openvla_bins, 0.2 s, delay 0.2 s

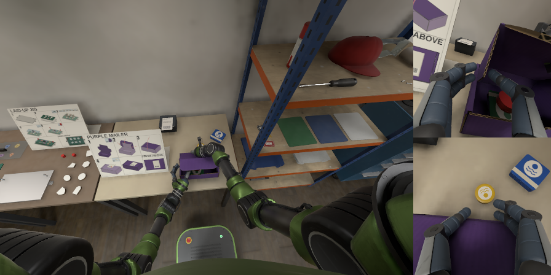R -40 76 1044, -8 -3 100, 97 -25 7, 40, tips 0 -29 146, 12 28 146, -12 28 146. L -154 170 949, -9 -78 61, 98 -20 -10, 20, tips 0 19 145, 12 -18 146, -12 -19 146. Base. Head -6 56. Camera 991, 0 -56 -83

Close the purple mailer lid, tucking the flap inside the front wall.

128 128 128 128 128 128 81 128 128 128 128 128 128 128 128 128 128 138 119 128 128 128 47 128 128 128 128 128 128 128 128 128 128 128 128 128 128
